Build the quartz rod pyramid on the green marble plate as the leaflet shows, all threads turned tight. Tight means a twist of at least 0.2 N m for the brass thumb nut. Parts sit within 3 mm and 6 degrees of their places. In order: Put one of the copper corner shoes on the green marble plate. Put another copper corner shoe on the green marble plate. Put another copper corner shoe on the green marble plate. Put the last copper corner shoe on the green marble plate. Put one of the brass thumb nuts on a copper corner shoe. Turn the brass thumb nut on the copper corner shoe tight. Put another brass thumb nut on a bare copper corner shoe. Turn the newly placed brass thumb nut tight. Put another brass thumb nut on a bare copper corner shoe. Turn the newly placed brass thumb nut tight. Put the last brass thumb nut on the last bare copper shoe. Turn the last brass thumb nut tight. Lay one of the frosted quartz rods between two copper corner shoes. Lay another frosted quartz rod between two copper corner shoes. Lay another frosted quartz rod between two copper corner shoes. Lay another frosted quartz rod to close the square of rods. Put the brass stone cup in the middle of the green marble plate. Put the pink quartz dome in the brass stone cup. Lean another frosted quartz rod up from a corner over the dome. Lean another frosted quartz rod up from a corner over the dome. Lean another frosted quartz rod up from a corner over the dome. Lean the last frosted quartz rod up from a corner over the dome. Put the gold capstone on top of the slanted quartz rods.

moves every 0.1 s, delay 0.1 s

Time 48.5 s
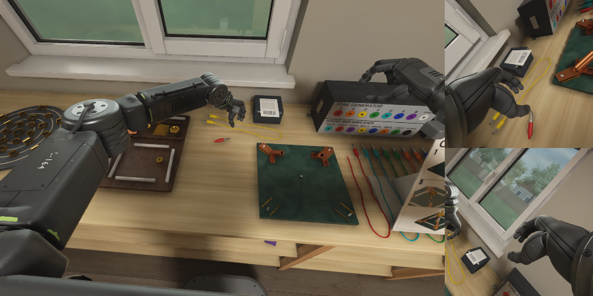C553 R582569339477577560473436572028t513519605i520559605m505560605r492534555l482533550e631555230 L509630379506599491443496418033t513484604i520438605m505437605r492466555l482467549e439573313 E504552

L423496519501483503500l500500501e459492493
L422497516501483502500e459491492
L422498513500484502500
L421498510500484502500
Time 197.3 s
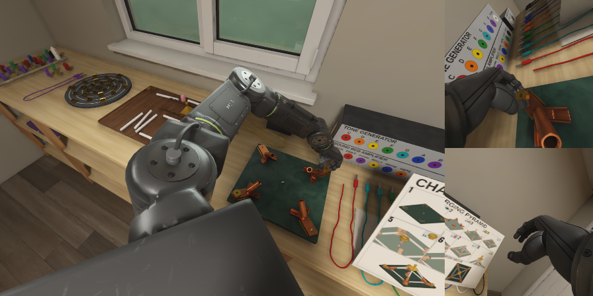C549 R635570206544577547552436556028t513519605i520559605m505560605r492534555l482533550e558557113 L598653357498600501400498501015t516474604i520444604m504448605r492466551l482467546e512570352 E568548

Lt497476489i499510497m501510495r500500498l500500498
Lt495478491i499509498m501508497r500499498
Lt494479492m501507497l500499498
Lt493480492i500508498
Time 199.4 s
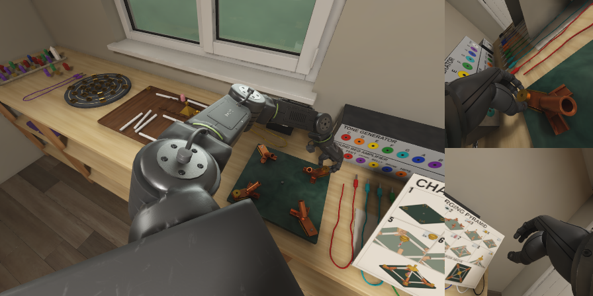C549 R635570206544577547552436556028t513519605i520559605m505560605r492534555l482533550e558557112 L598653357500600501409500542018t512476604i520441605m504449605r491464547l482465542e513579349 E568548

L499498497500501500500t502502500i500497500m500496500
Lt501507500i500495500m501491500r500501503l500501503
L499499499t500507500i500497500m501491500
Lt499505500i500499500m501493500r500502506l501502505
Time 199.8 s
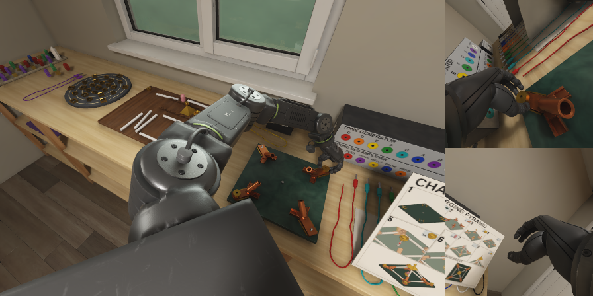C549 R635570206544576547552436556028t513519605i520559605m505560605r492534555l482533550e558557113 L599652357500600501409500542029t514481604i520437605m505441605r491465548l481466544e514579349 E568548

Lt499501500i500501500m500498500r500500504l501501502
Lm500501500r500500502
L499496499r500500502l500500501
L499489499
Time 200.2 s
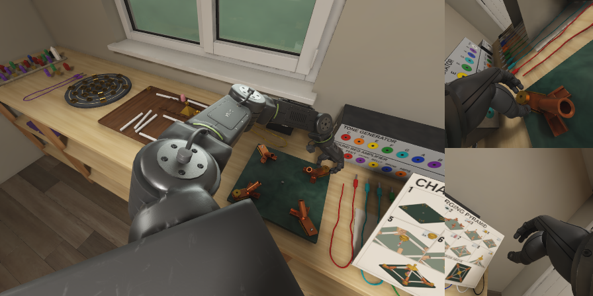C549 R635570206544577547552436556028t513519605i520559605m505560605r492534555l482533550e558557113 L598652357500600500409499542033t513484604i520438605m505438605r491466552l482467547e513579349 E568548

L497482503500497500500
L493476510500491499500r500500502l501500501
L487473520500483499500t500498500m500501500l501500502
L482473531500475499500t500493499i499503500m500503499r500500501l501500501
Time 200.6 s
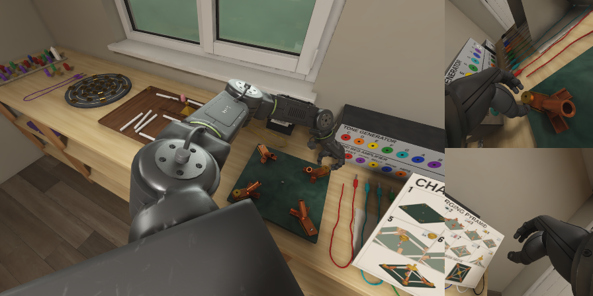C549 R635571206544577547553436556028t513519605i520559605m505560605r492534555l482533550e558557113 L597647358500600501408499538033t513483604i520438605m505438605r491466554l482467548e511576351 E568548

L478474538499469500500t500498500i500501500m500501500r500500501l500500501e471474512
L476477542499465500500t500501500l500500501e474474511
L474479544500464499500
L474481545500463499500
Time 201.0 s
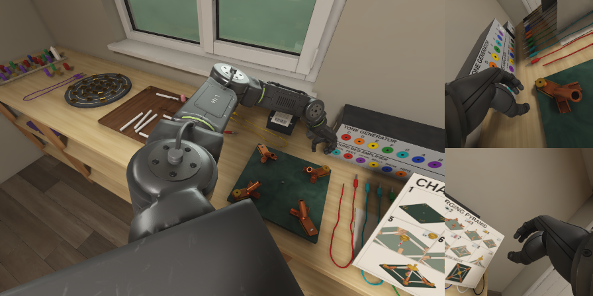C549 R635570206544577547552436556028t513519605i520559605m505560605r492534555l482533550e558557113 L591639370500600500400500507029t513481604i520439605m505439605r491466556l482467550e503569355 E568548

L473482545500463499500
L474482545500463499500
L473484546500463500500
L473484546500463500500
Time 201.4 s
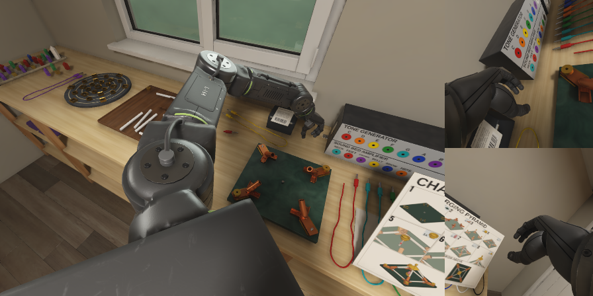C549 R635570206544577547552436556028t513519605i520559605m505560605r492534555l482533550e559557113 L583634384500600500405501468031t513482604i520439605m505439605r491466556l482467550e495563357 E568548

L473486547500463500500
L473486547500463500500e497493501
L475488545500464500500
L476489542500467500500
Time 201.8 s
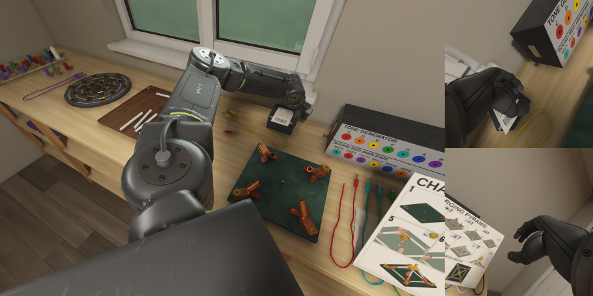C549 R635570206544577547552436556028t513519605i520559605m505560605r492534555l482533550e559557113 L575630398500600500425500434031t513482604i520439605m505439605r491466556l482467550e492561357 E568548

L479493536501471500500
L483495529501477500500
L487498522501484500500
L491500515
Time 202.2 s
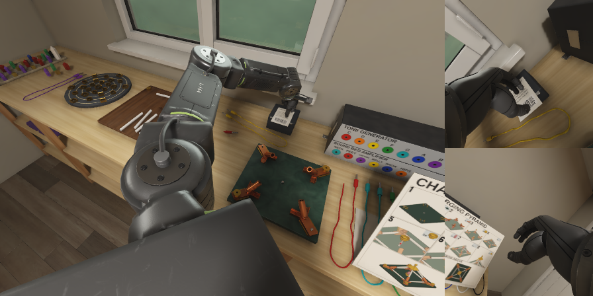C549 R635570206544577547552436556028t513519605i520559605m505560605r492534555l482533550e559557113 L569628410500600500448500415031t513482604i520439605m505439605r491466556l482467550e492560357 E568548

L494501509
hold
hold
hold
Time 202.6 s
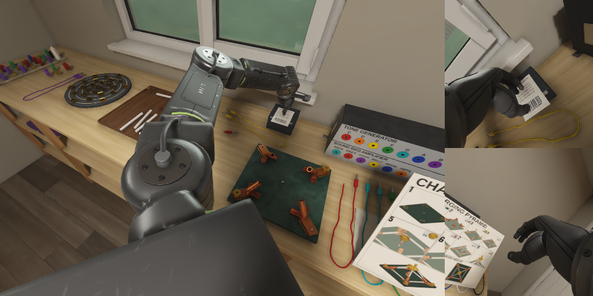C549 R635570206544577547552436556028t513519605i520559605m505560605r492534555l482533550e559557113 L567628413500600500452500412031t513482604i520439605m505439605r491466556l482467550e493560357 E568548

L499499500
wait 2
E492500
E471500
E439500
E405500
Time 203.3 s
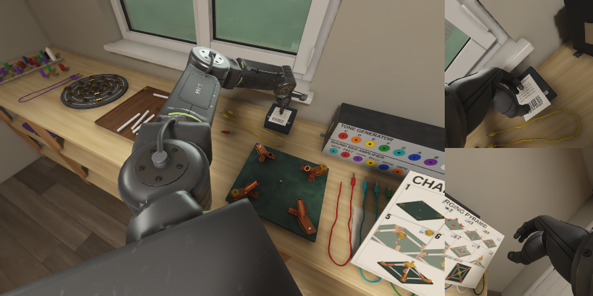C549 R636570210542577548551436557028t513519605i520559605m505560605r492534555l482533550e562557115 L561628415500600501455501411031t513482604i520439605m505439605r491466556l482467550e489561356 E566548

E377500
E360500
E356500
E367500
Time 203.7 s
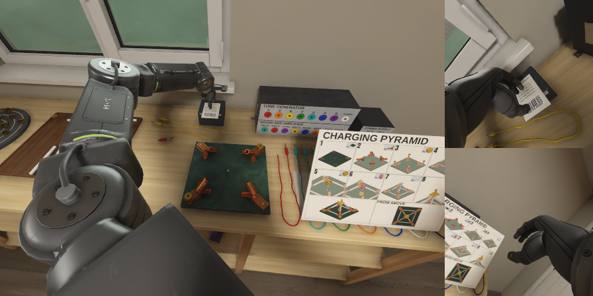C549 R631570270517577562521436574028t513519605i520559605m505560605r492534555l482533550e606557152 L475628422500600501498501400031t513482604i520439605m505439605r491466556l482467550e435561338 E540548

E390500
E424500
hold
hold
